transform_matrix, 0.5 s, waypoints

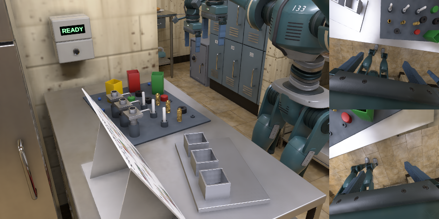R 332 -379 1089, 0 0 -100, 0 -100 0, 110. L 414 -32 1211, 0 0 -100, 0 -100 0, 110. Base. Camera 962 942 1475, -30 -84 -45, -94 35 -2
right matrix: 1.000 0.000 0.001 0.332 0.000 -1.000 -0.001 -0.379 0.001 0.001 -1.000 1.089; gripper: 0.110
left matrix: 1.000 0.001 0.000 0.414 0.001 -1.000 -0.001 -0.032 0.000 0.001 -1.000 1.211; gripper: 0.110
base: 0.000 0.000 0.000

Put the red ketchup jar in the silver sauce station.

right matrix: 1.000 0.000 0.000 0.332 0.000 -1.000 0.000 -0.379 0.000 0.000 -1.000 1.088
left matrix: 1.000 0.001 0.001 0.414 0.001 -1.000 0.000 -0.033 0.001 0.000 -1.000 1.211
base: 0.050 -0.083 -0.296
